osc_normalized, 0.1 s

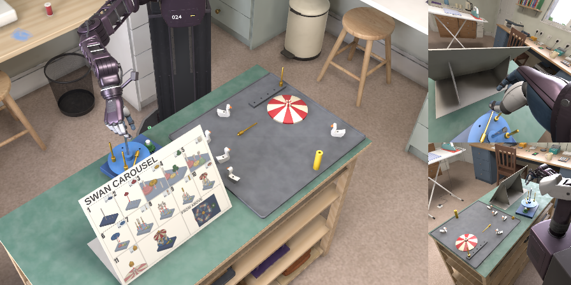R 706 -239 1036, 14 39 -91, 95 -32 0, 15, tips 12 20 104, 13 58 105, 5 37 62, -9 34 55, -18 33 50. Base. Camera 1839 -175 2197, -67 11 -74, 16 99 0

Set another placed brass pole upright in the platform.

[-0.043, 0.140, 0.010, -0.078, 0.021, 0.065, 0.63, 0.000, 0.000, 0.000, 0.000, 0.000, 0.000, 0.000, 0.000, 0.000, 0.000, 0.000, 0.000, 0.000, 0.000, 0.000, 0.000, 0.000, 0.000]
